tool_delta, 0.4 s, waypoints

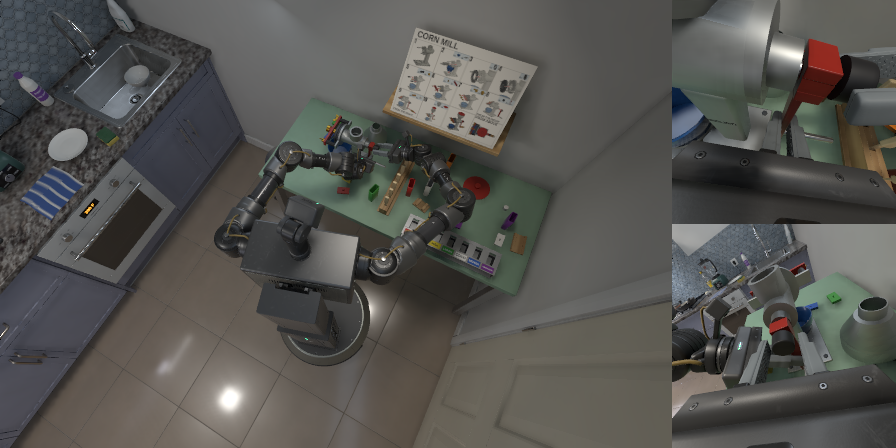R 129 1320 908, -87 31 39, 46 22 86, 39. L 95 1400 921, 39 56 73, 88 0 -48, 9. Base. Camera 1489, -4 92 38, 100 5 0

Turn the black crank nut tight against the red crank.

R502498500488501464495 L500500500500501500497 B500500500
